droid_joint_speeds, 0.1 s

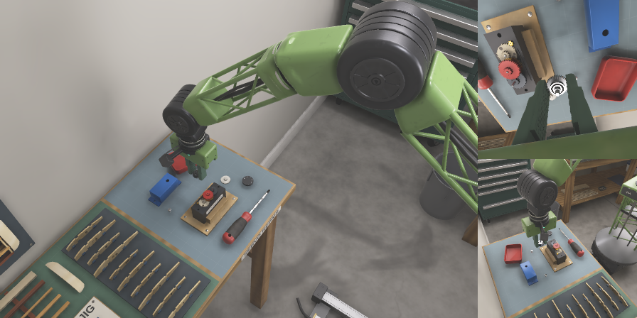R joints 3 47 86 0 48 -80, 964 -52 941, -1 0 -100, 97 -23 -1, 24. Torso joints 641. Base. Camera 599 541 1886, 24 -57 -79, -93 -37 -1

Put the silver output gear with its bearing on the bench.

[0.03, 0.23, -0.14, 0.00, -0.09, -0.03, 1.00, 0.001, 0.000, 0.000, 0.00]
